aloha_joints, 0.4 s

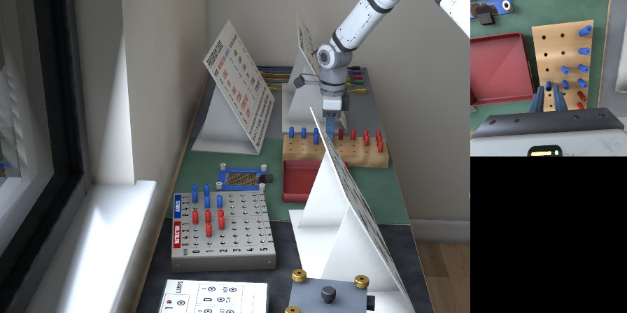R joints 52 50 92 0 38 -46, 423 -467 79, 1 0 -100, -12 -99 0, 18. Torso joints 512. Base. Camera 703 1344 880, -1 -90 -43, -100 2 0
[0.912, 0.870, 1.600, 0.007, 0.665, -0.798, 0.16, 0.512, 0.000, 0.000, 0.000]

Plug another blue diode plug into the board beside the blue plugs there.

[0.912, 0.906, 1.595, 0.007, 0.634, -0.798, 0.17, 0.512, 0.000, 0.000, 0.000]
